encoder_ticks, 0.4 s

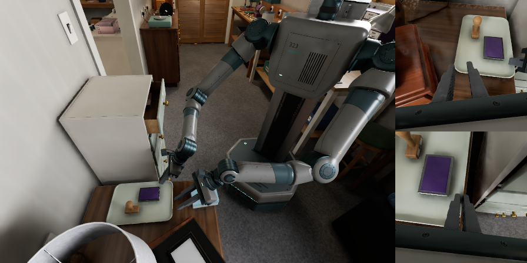R joints 36 28 -53 80 12 -77 -90, 710 -310 20, 45 -30 -84, -70 -70 -12, 6. L joints 43 3 -56 69 -157 48 25, 762 -129 110, 59 -44 -68, -52 -85 11, 26. Torso joints 609. Camera 969 132 833, -56 -46 -69, -65 76 2
2454,2367,1449,2958,2189,1177,1022,6,2536,2078,1406,2835,266,2590,2335,26,609

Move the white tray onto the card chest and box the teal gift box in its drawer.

2439,2392,1434,3009,2195,1181,996,0,2536,2077,1406,2835,265,2590,2335,26,609
